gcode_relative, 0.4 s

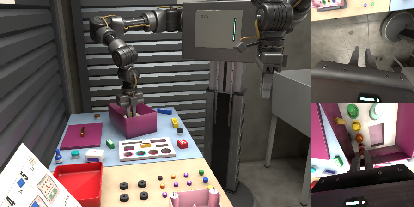R 461 -280 84, -1 0 -100, -84 54 0, 13. L 592 278 315, -1 0 -100, -96 -29 1, 19. Base. Camera 1399 359 553, -83 -45 -33, -47 88 -2

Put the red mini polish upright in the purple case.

T1 G91 G1 X0.4 Y-0.2 Z-23.0 A0.0 B0.0 C0.0 S8.5
